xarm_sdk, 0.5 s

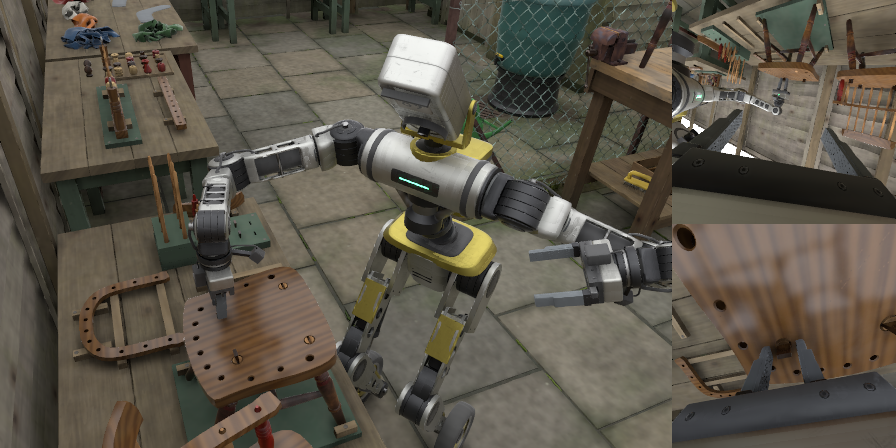R 505 -225 266, 3 -1 -100, 52 85 0, 34. L 254 328 474, 38 -86 -34, 91 41 0, 110. Base. Camera 1049 451 1089, -67 -47 -58, -59 81 3
right.set_servo_cartesian([505.1, -224.6, 265.6, 179.8, 1.8, 148.7])
right.set_gripper_position(261)
left.set_servo_cartesian([253.6, 328.0, 473.8, 179.7, 70.1, 113.8])
left.set_gripper_position(850)
base.move(0.0, 0.0, 0.0)

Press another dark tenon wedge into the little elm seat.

right.set_servo_cartesian([476.5, -270.1, 296.8, 179.7, 2.2, 148.7])
